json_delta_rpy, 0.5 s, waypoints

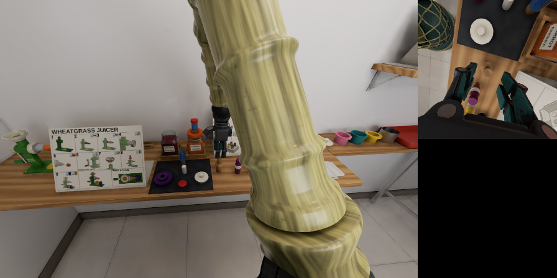R 561 -487 143, 0 0 -100, 82 -58 0, 53. Base. Head -39 34. Camera 119 -57 636, 64 -52 -56, -63 -78 0

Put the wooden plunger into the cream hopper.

{"arm": {"position": {"x": 2.0, "y": 0.3, "z": -50.1}}, "base": {"forward": -0.1, "left": 0.0, "turn_left": 0.0}, "head": {"pan": 0.1, "tilt": 0.0}}
